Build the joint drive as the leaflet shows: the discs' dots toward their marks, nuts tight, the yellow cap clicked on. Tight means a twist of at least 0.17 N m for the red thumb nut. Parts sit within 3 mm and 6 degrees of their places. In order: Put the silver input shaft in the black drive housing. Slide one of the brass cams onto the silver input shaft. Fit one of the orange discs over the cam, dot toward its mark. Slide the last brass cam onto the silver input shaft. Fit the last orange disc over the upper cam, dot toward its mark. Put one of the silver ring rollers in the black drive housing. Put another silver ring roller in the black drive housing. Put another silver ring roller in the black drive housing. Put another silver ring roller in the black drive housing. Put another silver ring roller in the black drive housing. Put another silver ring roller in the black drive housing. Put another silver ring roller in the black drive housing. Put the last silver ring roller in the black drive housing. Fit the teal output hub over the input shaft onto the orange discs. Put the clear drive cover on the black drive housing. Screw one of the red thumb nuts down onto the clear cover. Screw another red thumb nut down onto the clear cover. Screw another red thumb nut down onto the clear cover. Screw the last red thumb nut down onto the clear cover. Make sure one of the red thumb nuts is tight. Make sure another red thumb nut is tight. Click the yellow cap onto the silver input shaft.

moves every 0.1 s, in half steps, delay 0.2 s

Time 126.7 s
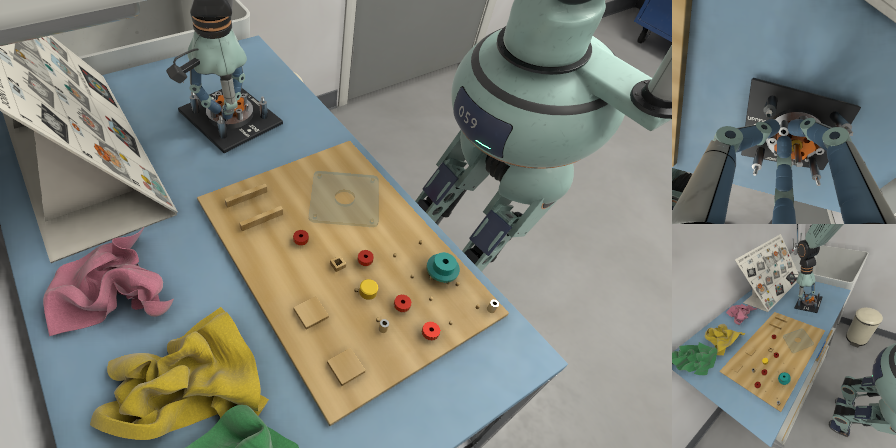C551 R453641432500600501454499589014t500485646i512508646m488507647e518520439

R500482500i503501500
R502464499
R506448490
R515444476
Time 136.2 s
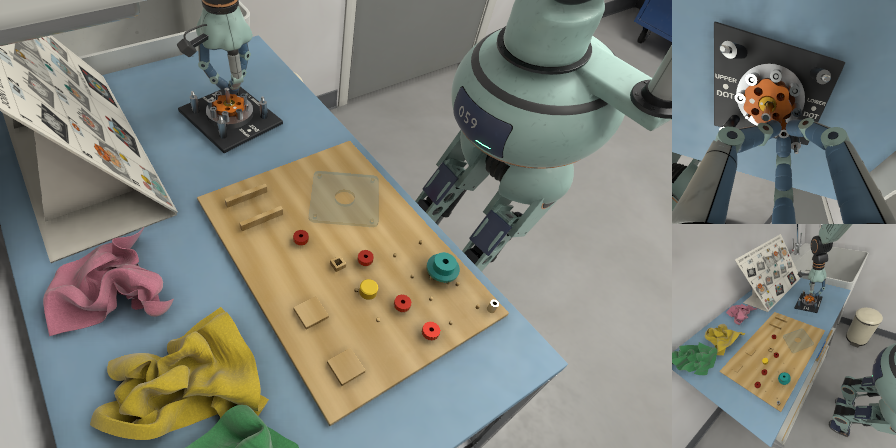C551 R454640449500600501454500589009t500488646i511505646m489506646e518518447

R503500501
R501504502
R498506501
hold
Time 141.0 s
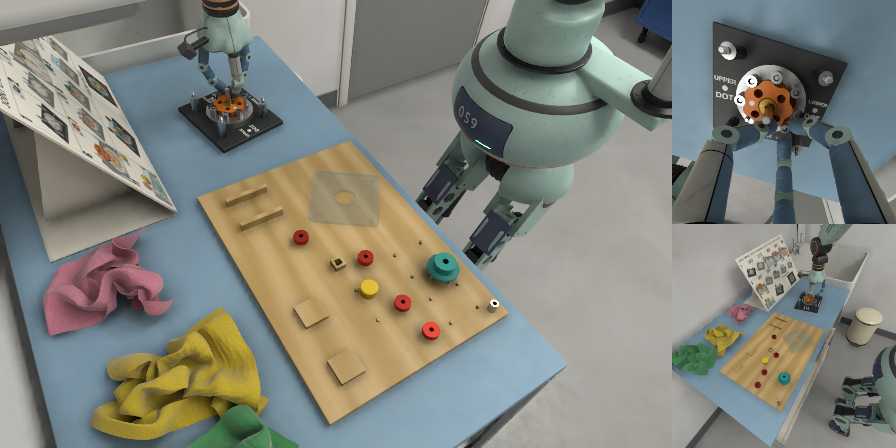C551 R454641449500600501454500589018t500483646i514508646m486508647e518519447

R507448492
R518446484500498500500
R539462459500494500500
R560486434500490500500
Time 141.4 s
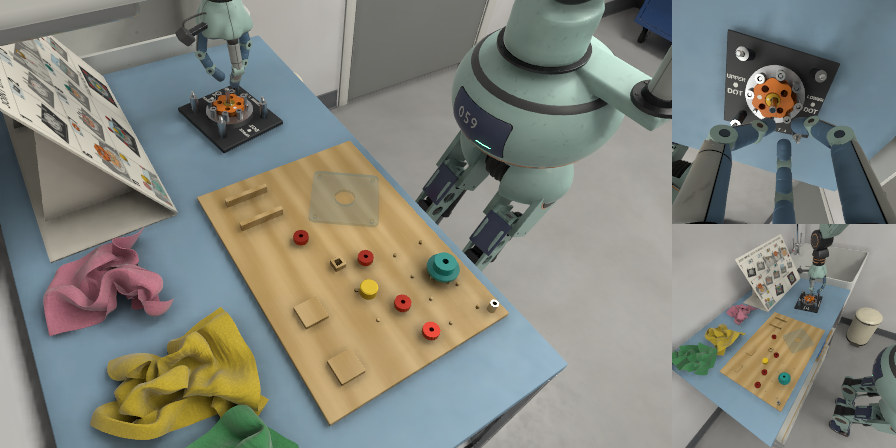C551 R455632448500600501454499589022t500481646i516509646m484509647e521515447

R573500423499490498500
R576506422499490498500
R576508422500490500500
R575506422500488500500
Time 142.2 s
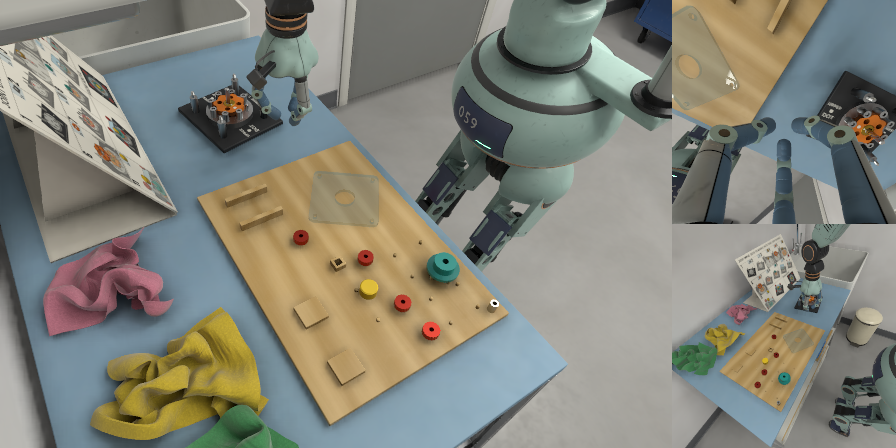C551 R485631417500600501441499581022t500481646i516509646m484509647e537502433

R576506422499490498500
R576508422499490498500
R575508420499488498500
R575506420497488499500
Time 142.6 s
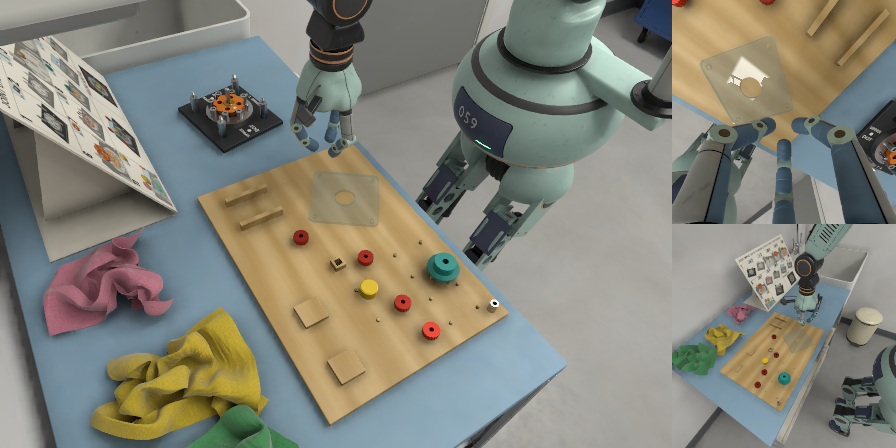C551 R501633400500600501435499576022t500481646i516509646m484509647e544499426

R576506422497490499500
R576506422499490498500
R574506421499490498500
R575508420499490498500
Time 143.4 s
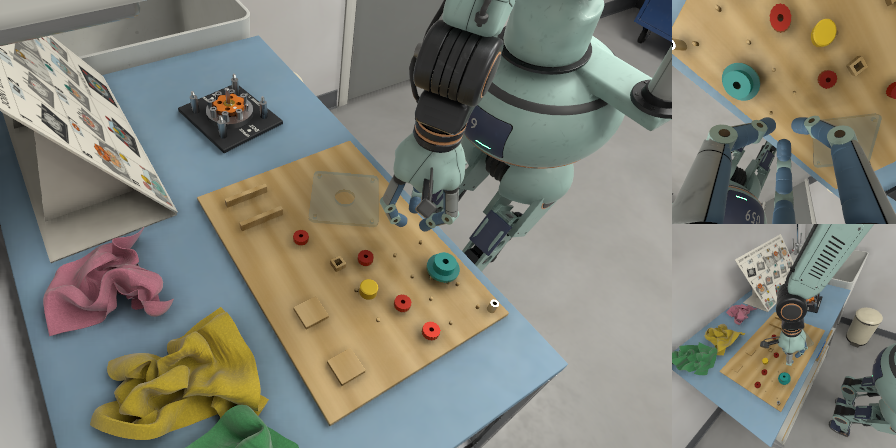C551 R534636365500600501423499564022t500481646i516509646m484509647e557500408

R575506420499490498500
R573508423499490498500
R563512435499490498500
R550516449499492498500
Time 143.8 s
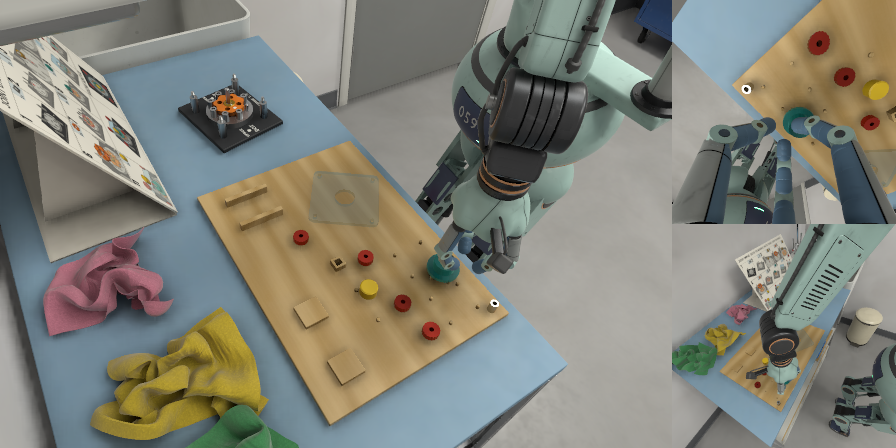C551 R550637348499600502419499558022t500481646i516509646m484509647e565504399

R529520469
R511520487
R503512496
hold
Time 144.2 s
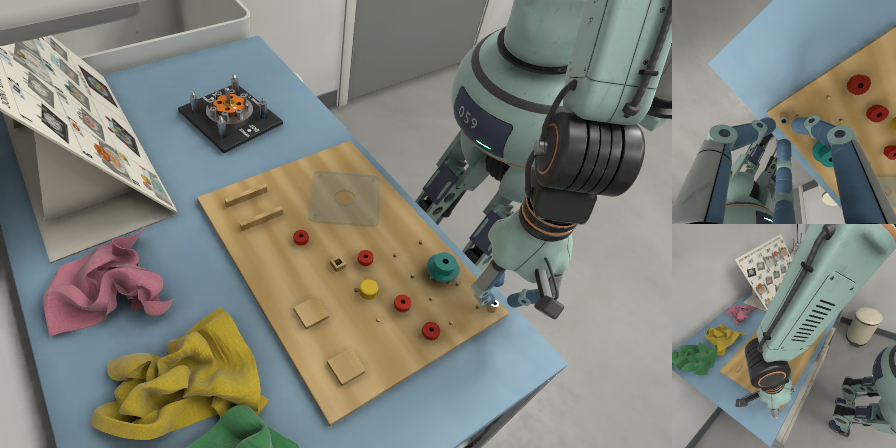C551 R560641339500600502416499554022t500481646i516509646m484509647e569509391

hold
hold
R498512501
R498522501
R499522498
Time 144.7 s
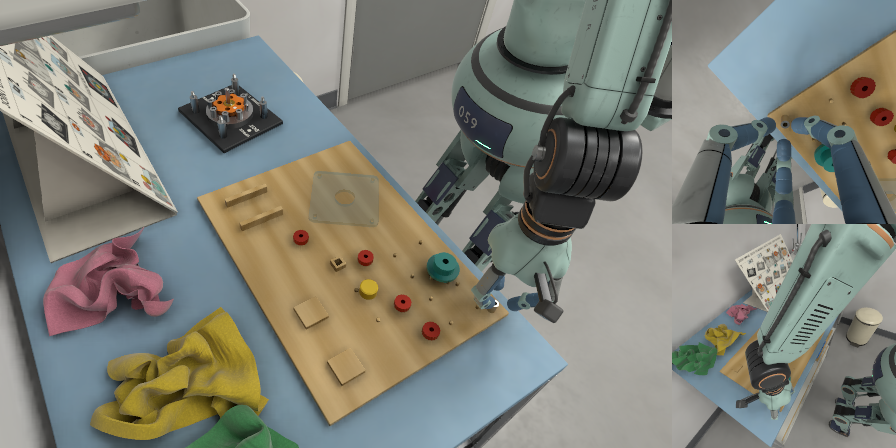C551 R560642338500600501416499554022t500481646i516509646m484509647e569510390

R499516498
R500510500
hold
hold
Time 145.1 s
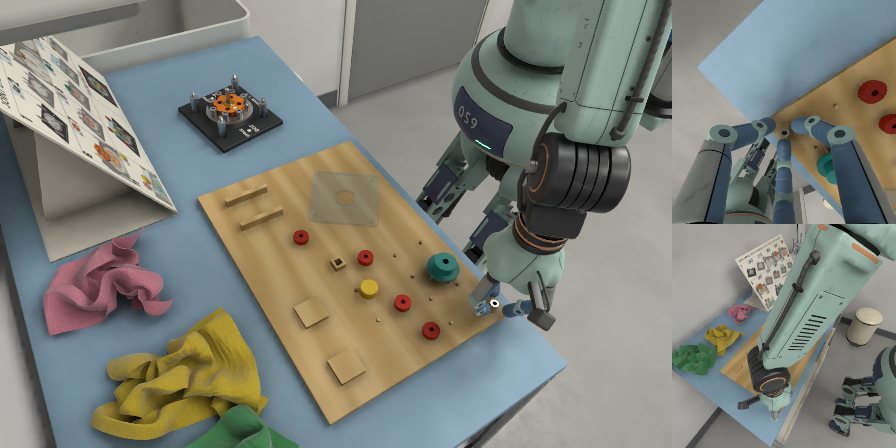C551 R559646338500600501416499555022t500481646i516509646m484509647e568512388

Rt500504500i496498500m504497500
hold
Rt500504500i496498500m505497500
Rt500504500i496497500m505498500
Rt500504500i496498500
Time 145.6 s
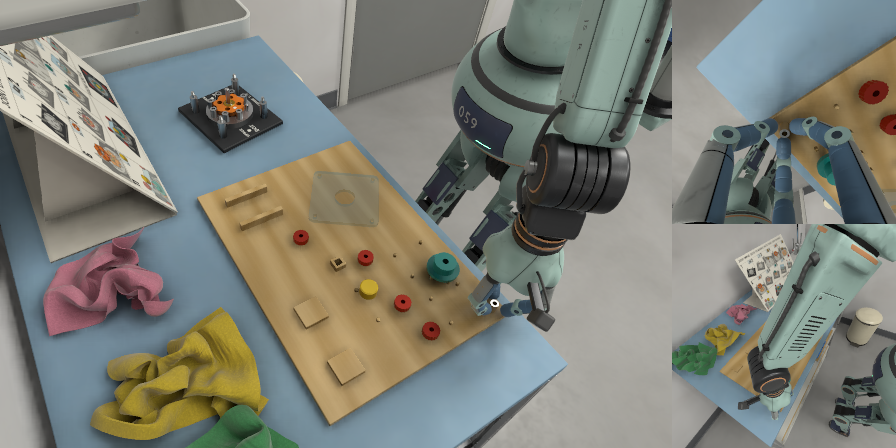C551 R559646338500600501416499554015t500484646i513508647m487507647e568512387

Rt500501500i499499499m501499499
Rt500503498i495497497m505497497
hold
Rm505497498
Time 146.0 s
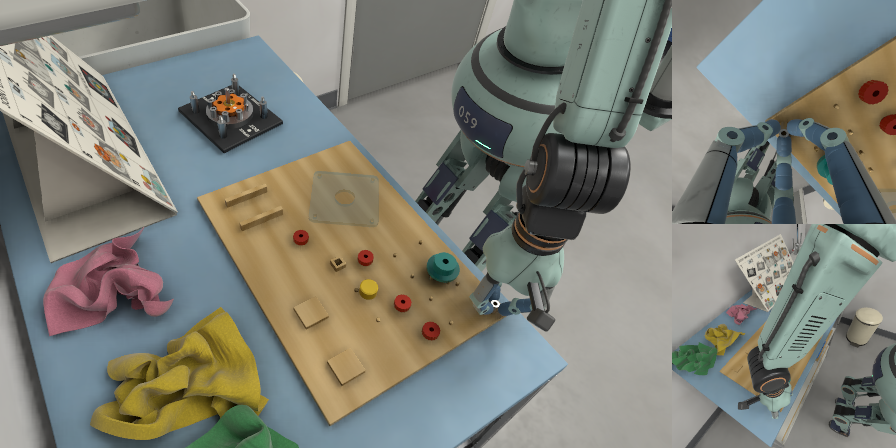C551 R559646338500600501416499554010t500486647i511506647m489506647e568512387

Rt500503499
hold
hold
R500482500
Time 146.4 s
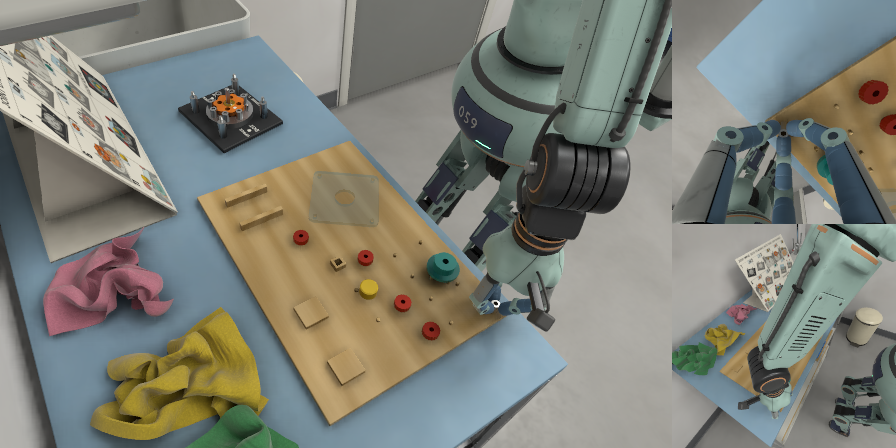C551 R559646338500600501416499554008t500487646i511506646m490505646e568512387

R497464504
R484452517
R468452535
R447468555
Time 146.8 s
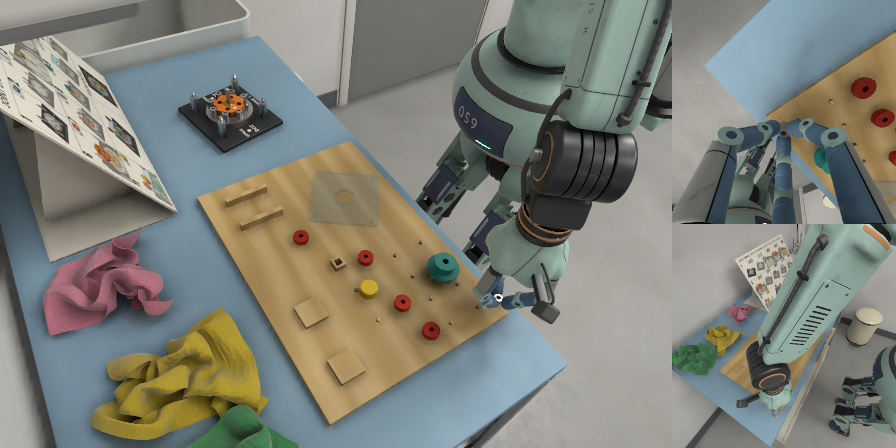C551 R559641339500600501416499554008t500487646i511506646m490505646e569510390

R432484572
R424494578
R424496578
R423494581
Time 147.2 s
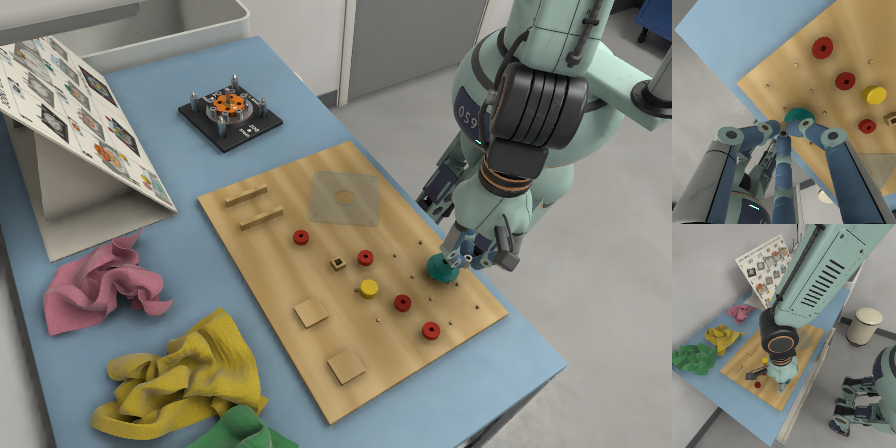C551 R547635352500600501416500554008t500487646i511506646m490505646e565503399

R423494581
R423494581
R422494579
R423496581501498502500
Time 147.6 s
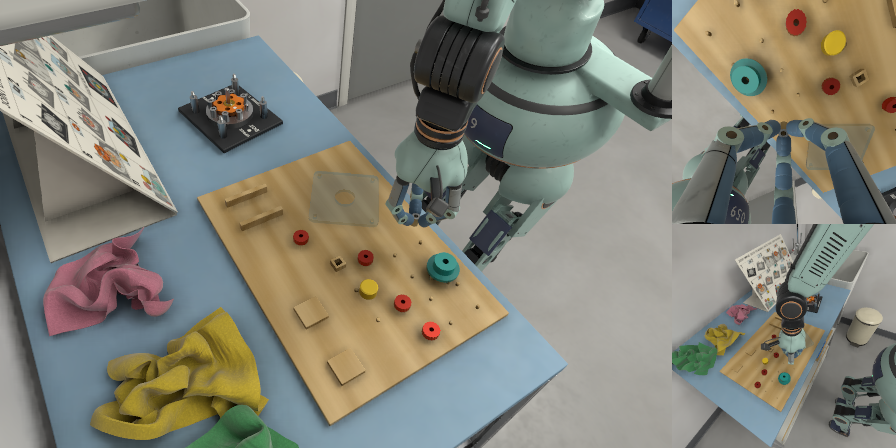C551 R530634369501600500416500555008t500487646i511506646m490505646e558500409

R425496580
R424494578
R424494578
R424494578i497497499m504498498
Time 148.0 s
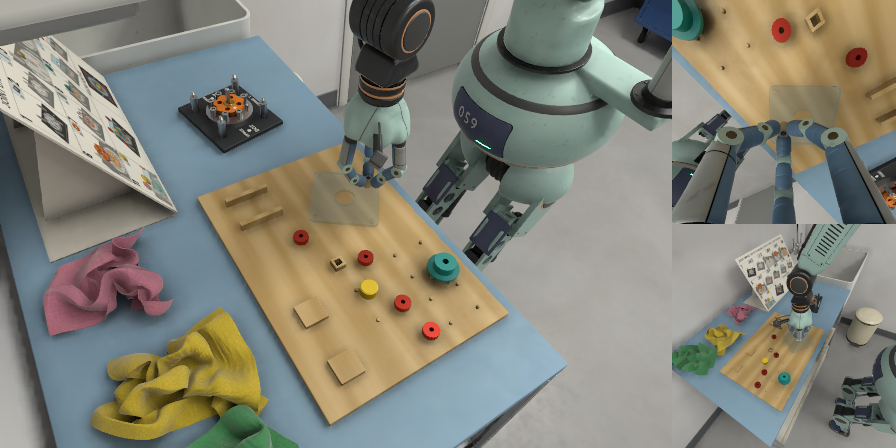C551 R513633387501600500416500554008t500487646i511506646m490505646e551498418

R424494578
R424494578
R425496580
R424496578
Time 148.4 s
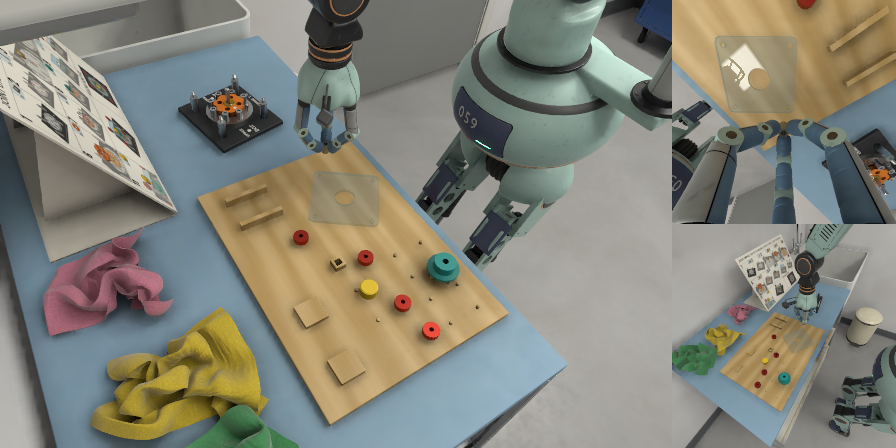C551 R497632404501600500416500554008t500487646i511506647m491505646e544499426

R424494578
R424494578
R425496580
R424496578
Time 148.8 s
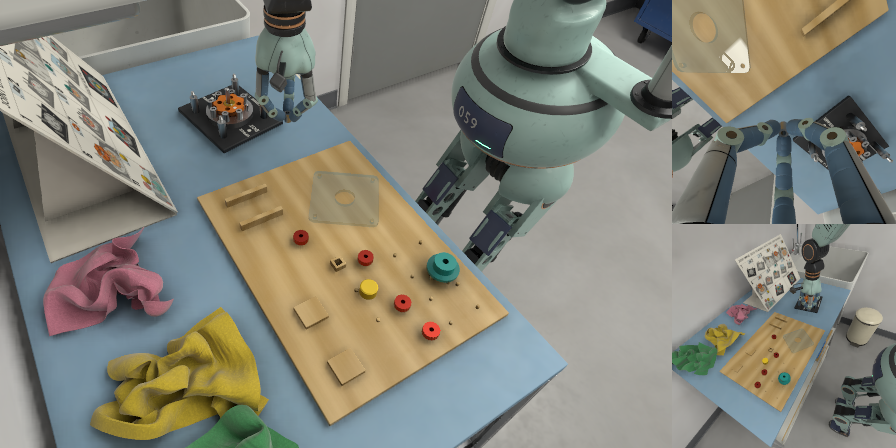C551 R480631421501600500416500554008t500487646i511505647m491505646e537502434

R428502574
R447522555
R468540535
R485540515
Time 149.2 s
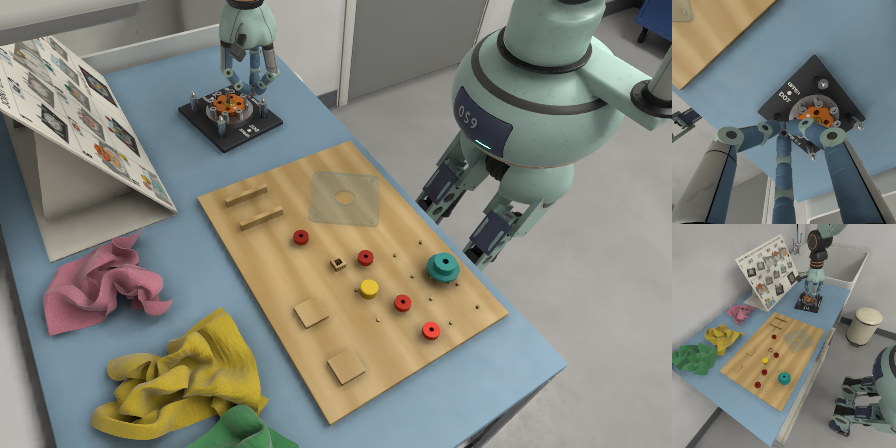C551 R465631437501600500416501554008t500487646i511505647m491505646e529507441

R495528503
R500514500
Rt500504498i495498497
hold
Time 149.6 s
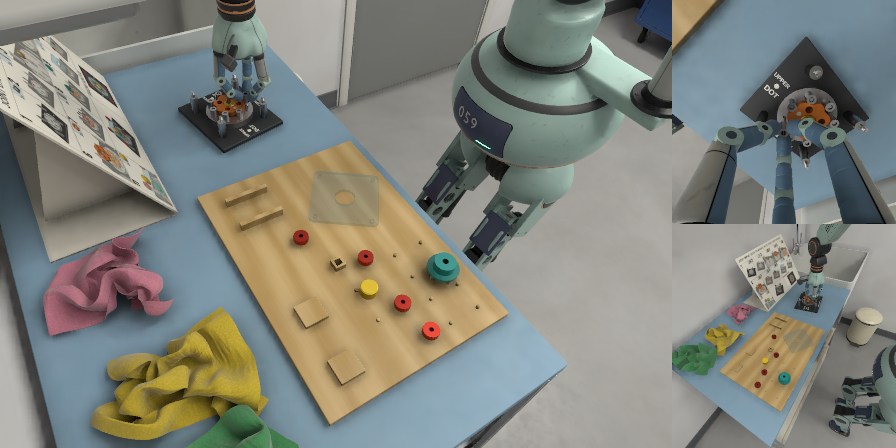C551 R462638440501600501416500554008t500487646i511505647m491505646e523513443

hold
R500502500
R500506500
R500506500
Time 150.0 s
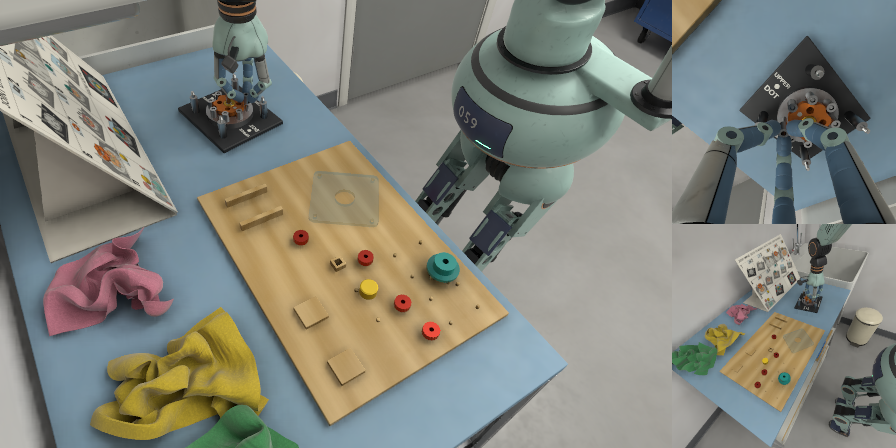C551 R462638440500600501416500554008t500487646i510506646m491505646e523513443

R500504500
hold
hold
R498500501
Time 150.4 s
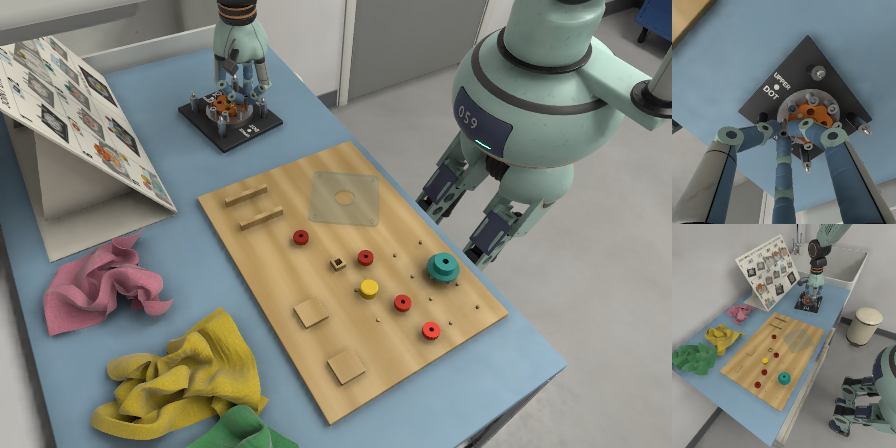C551 R462639440500600501416500554008t500487646i510506646m491505646e522514443

hold
R499502498
R501502497
R502504499
R501504502i496497498
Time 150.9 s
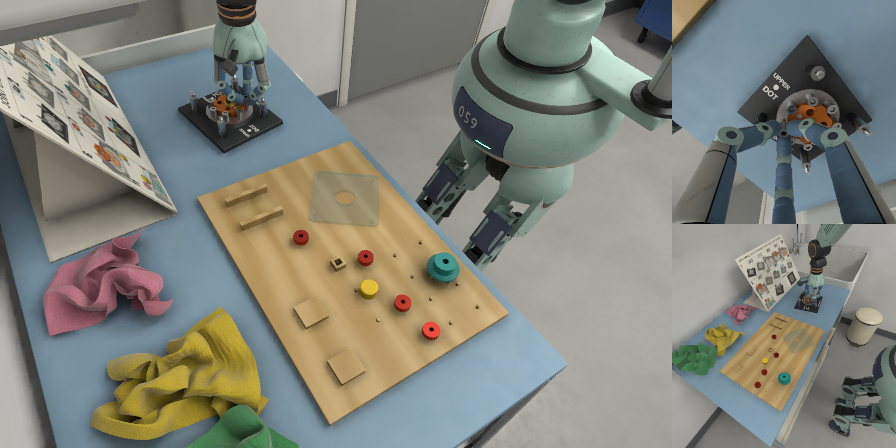C551 R462640440500600501416500554008t500487646i510506646m491505646e522514443

hold
R500502500
hold
hold
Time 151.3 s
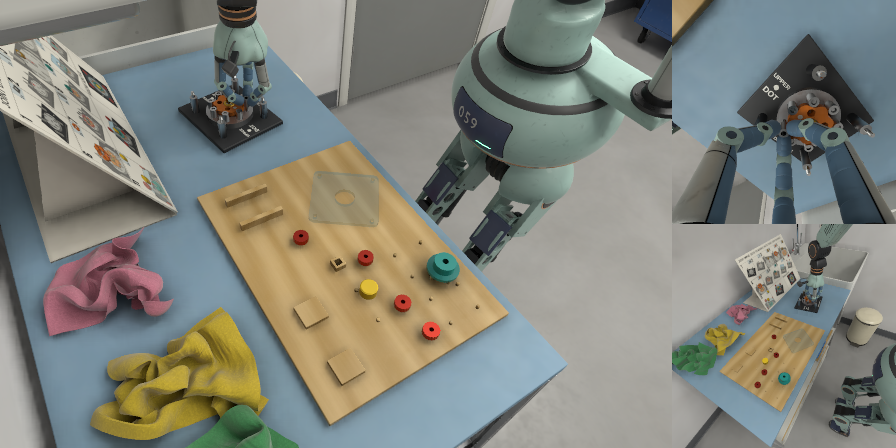C551 R462640440500600501416500554008t500487646i511506646m491505646e522514443

Rt500503499i497497499m503498499
R500502500t500501500i499499500m501499500
Rt500499500i501501500m499501500
Rt500497500i503502500m497502500
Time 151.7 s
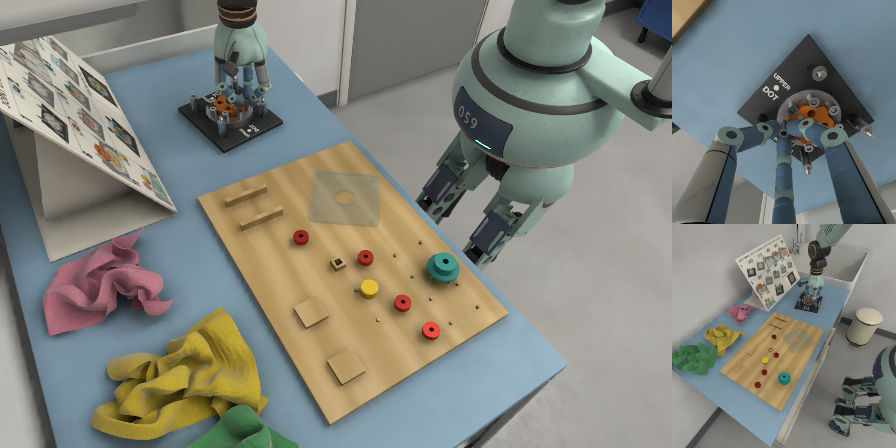C551 R462640440500600501416500554009t500487646i511506646m490506647e522514443

hold
hold
Rm497501500
hold
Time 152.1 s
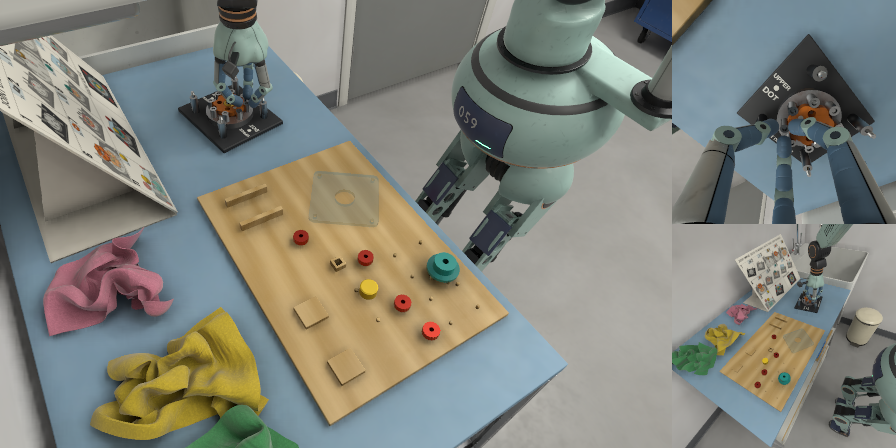C551 R462641440500600501416500554014t500484646i513507647m488507647e522514443

R500490500t500488500i511506500m488507500
R500472500i511507500
R504454495t500489500i510506500
R511444487
R531456468
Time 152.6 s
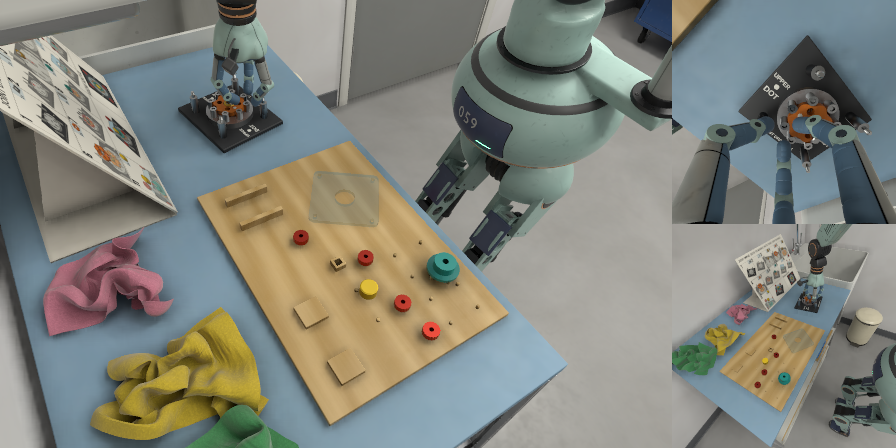C551 R462638440500600501416500554031t500476646i520511647m480512647e523513443

R555480442
R568496424
R574504418499502498500
R576508417
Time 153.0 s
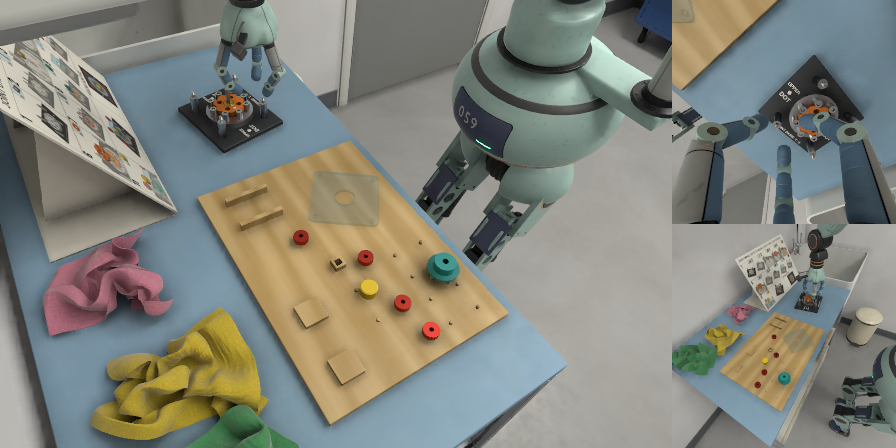C551 R469629433500600501416499554042t500471646i525514647m475514647e531505440

R574508418
R574506418
R575506420500502500500
R575508420
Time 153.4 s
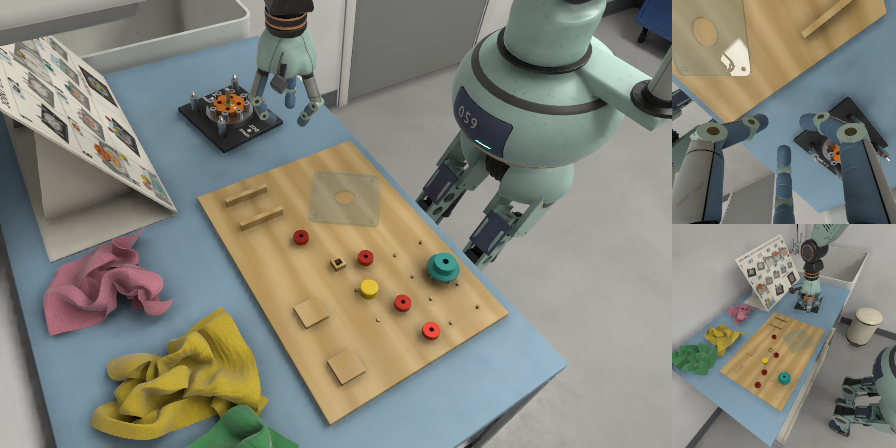C551 R485630416500600501416499555042t500471646i525514647m475514647e538501432

R575508420
R576508417
R574506418
R574506418
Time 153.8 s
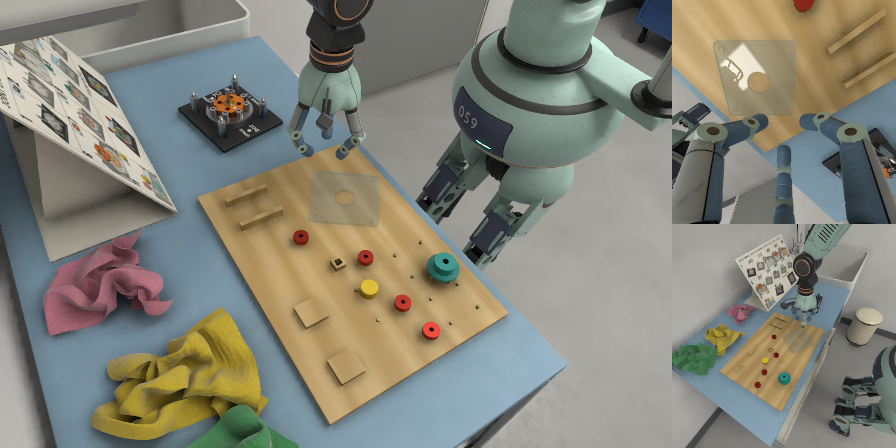C551 R501632398499600501417499555042t500471646i525514647m475514647e546499424

R574506418499502498500
R575506420
R574508421
R574508418
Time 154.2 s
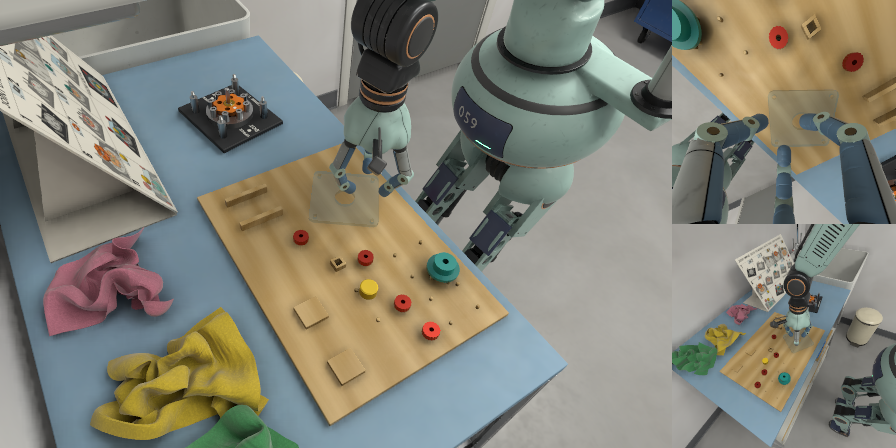C551 R517633380499600502417499556042t500471646i525514647m475514647e552499416

R573506419
R567508426497502499500
R556510439
R540512456
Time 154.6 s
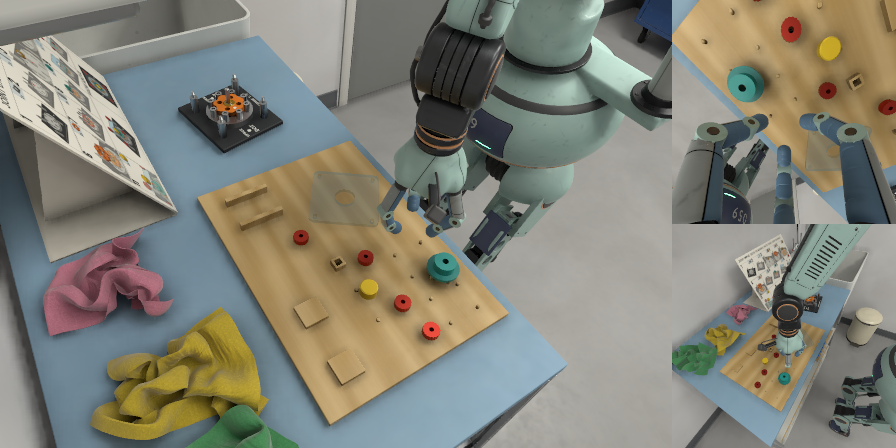C551 R533635363499600502417498556042t500471646i525514647m475514647e558501406

R522514477
R509512491
hold
hold
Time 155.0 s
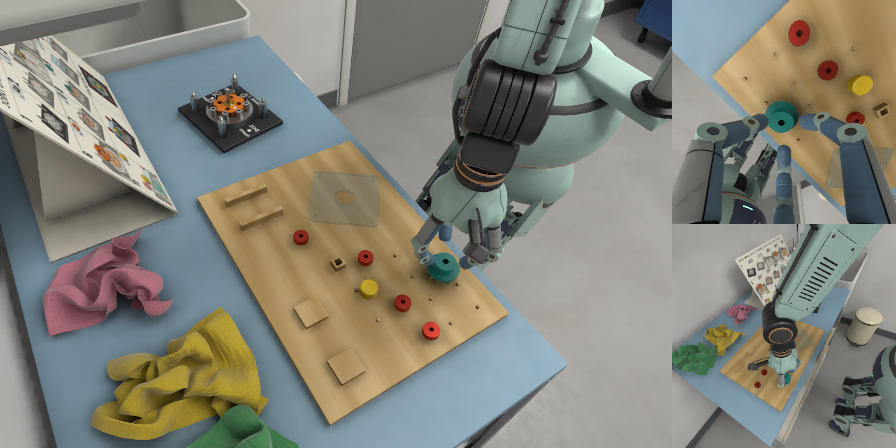C551 R543637353499600501418499557042t500471646i525514647m475514647e562504400

R498502501
R500512500
R502520499
R502520499
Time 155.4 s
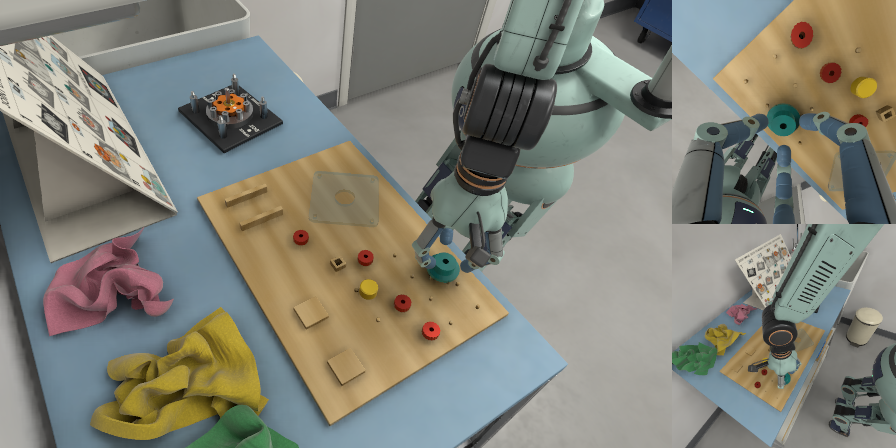C551 R543638353500600501418499557042t500471646i525514647m475514647e561504399

R500516500
R500510500
hold
hold
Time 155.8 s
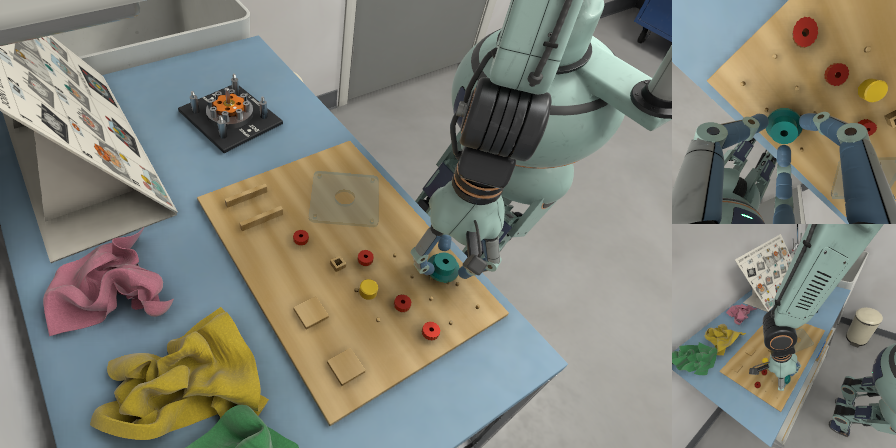C551 R543642353500600501418499557042t500471646i525514647m475514647e560507397

Rt500505500i495497500m506497500
Rt500502500i498499499m502499499
Rt500504499i494496498m507496498
Rt500504500i496497500m505497500
Ri497498501m503498501
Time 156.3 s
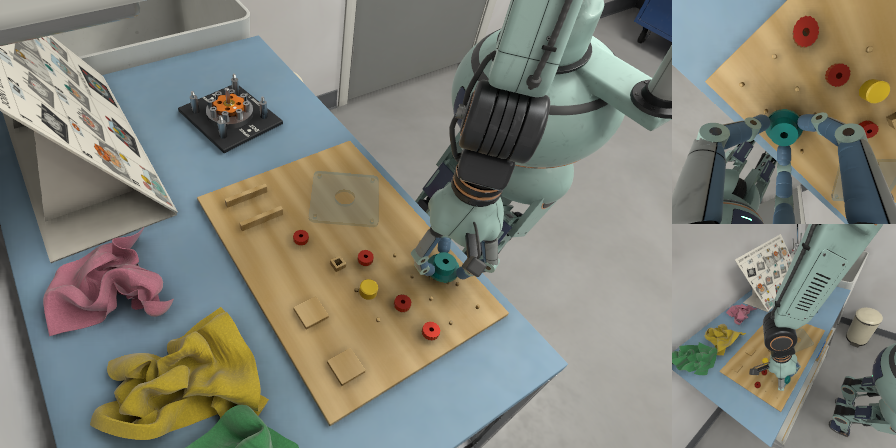C551 R543643353500600501418499557036t500474646i522513647m478513647e560507397

Rt500503501i498499501m503498501
Rt500500499i498499499m502499499
Rt500504498i494497497m507496496
Rt500505497i492496496m508495495
Rt500506498m508495496
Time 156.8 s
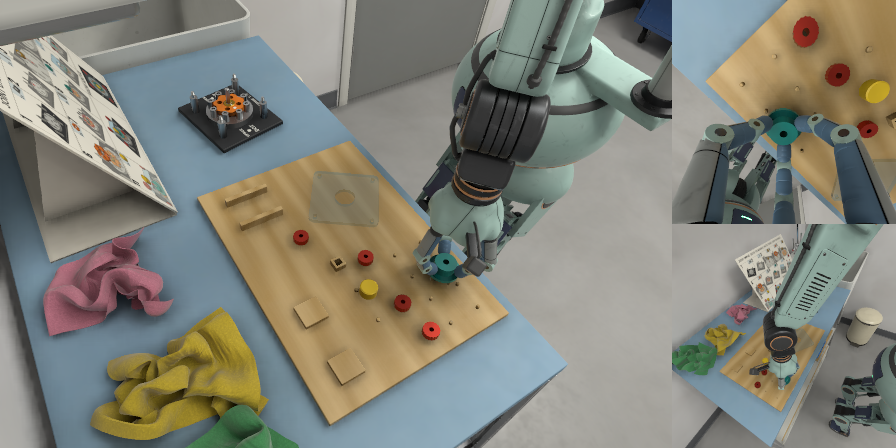C551 R543643353500600501418499557029t500477647i520511647m481511647e560507397

hold
Rm507496497
hold
R498498501i493496497
